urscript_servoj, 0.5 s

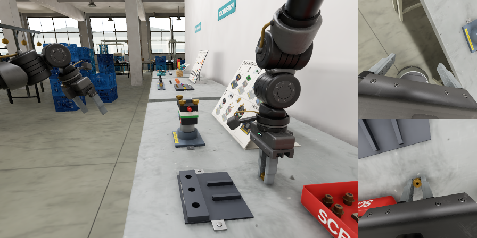R joints 72 44 -123 77 -43 -4 -5, 477 -430 15, 0 0 -100, 77 64 0, 20. L joints -6 2 -16 121 -1 -90 17, 426 157 111, 40 -11 -91, -3 -99 11, 110. Torso joints 912. Base. Camera -7 -512 298, 79 54 -29, 56 -83 -2
servoj([1.2580, 0.7757, -2.1523, 1.3464, -0.7461, -0.0614, -0.0812]) # right
rq_move(208) # right
servoj([-0.1048, 0.0297, -0.2753, 2.1149, -0.0181, -1.5729, 0.2922]) # left
rq_move(0) # left
set_torso([0.912])
set_base([0.000, 0.000, 0.0000])

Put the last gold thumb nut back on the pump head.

servoj([1.3736, 0.6787, -2.1441, 1.4207, -0.8584, -0.0586, -0.5564]) # right
rq_move(255) # right
servoj([-0.1064, 0.0285, -0.2731, 2.1118, -0.0178, -1.5685, 0.2894]) # left
set_torso([0.913])
